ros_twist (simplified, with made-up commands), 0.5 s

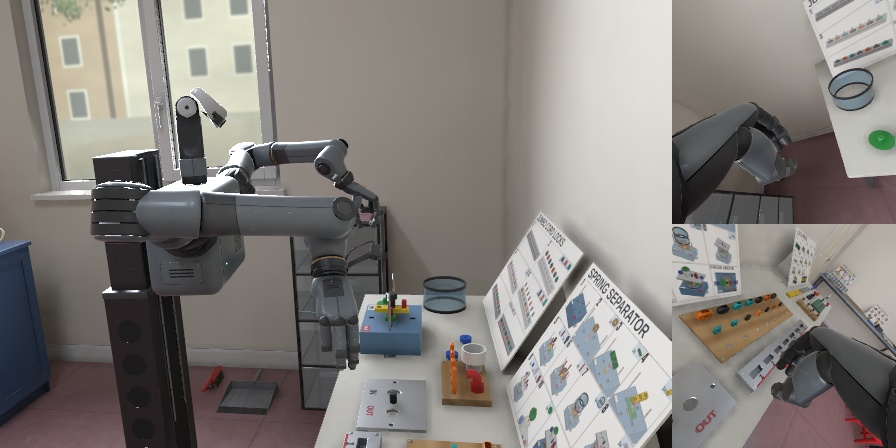R 427 -447 156, 0 -1 -100, 14 -99 1, 21, tips 17 28 124, 25 65 124, 6 65 124, -13 40 66. L 461 330 213, 0 1 -100, -96 -27 0, 21, tips 17 -28 123, 25 -66 125, 6 -66 125, -13 -40 67. Base. Camera 479 -1294 573, -7 97 -22, 100 6 -5

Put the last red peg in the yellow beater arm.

right_twist: {linear: {x: -0.064, y: -0.208, z: -0.100}, angular: {x: 0.02, y: 0.00, z: -0.08}}
right_gripper: {position: 0.021}
right_thumb: {thumb_x: 0.000, thumb_y: 0.000, thumb_z: 0.000}
right_index: {index_x: 0.000, index_y: 0.000, index_z: 0.000}
right_middle: {middle_x: 0.000, middle_y: 0.000, middle_z: 0.000}
right_ring: {ring_x: 0.000, ring_y: 0.000, ring_z: 0.000}
left_twist: {linear: {x: 0.000, y: 0.000, z: 0.000}, angular: {x: 0.00, y: 0.00, z: 0.00}}
left_gripper: {position: 0.021}
left_thumb: {thumb_x: 0.000, thumb_y: 0.000, thumb_z: 0.000}
left_index: {index_x: 0.000, index_y: 0.000, index_z: 0.000}
left_middle: {middle_x: 0.000, middle_y: 0.000, middle_z: 0.000}
left_ring: {ring_x: 0.000, ring_y: 0.000, ring_z: 0.000}
cmd_vel: {linear: {x: 0.000, y: 0.000}, angular: {z: 0.000}}
